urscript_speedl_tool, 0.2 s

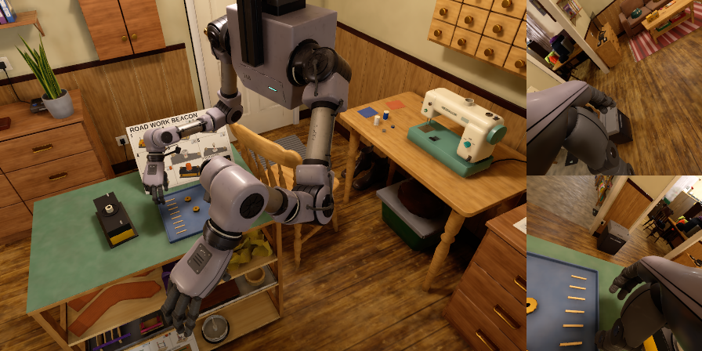R -437 929 997, -1 100 0, -5 0 -100, 57, tips 15 10 124, 24 83 126, 5 82 125, -11 40 66, -27 38 60. L -145 580 349, 0 100 0, 76 0 65, 96, tips 15 12 123, 26 -105 124, 5 -106 125, -16 -106 122, -40 -102 103. Base. Camera 1050, -3 65 76, 100 5 0

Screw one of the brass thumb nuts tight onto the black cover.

speedl(in_tool([0.152, -0.025, 0.053, -0.01, 0.01, -0.67]), a=5) # right
rq_move(123) # right
set_thumb([0.000, 0.011, 0.000]) # right
set_index([-0.001, -0.015, 0.000]) # right
set_middle([0.000, -0.015, 0.000]) # right
set_ring([0.000, 0.000, 0.000]) # right
set_little([0.000, 0.000, 0.000]) # right
speedl(in_tool([0.000, 0.000, 0.000, 0.00, 0.00, 0.00]), a=5) # left
rq_move(0) # left
set_thumb([0.000, 0.000, 0.000]) # left
set_index([0.000, 0.000, 0.000]) # left
set_middle([0.000, 0.000, 0.000]) # left
set_ring([0.000, 0.000, 0.000]) # left
set_little([0.000, 0.000, 0.000]) # left
set_base([0.000, 0.000, 0.00])
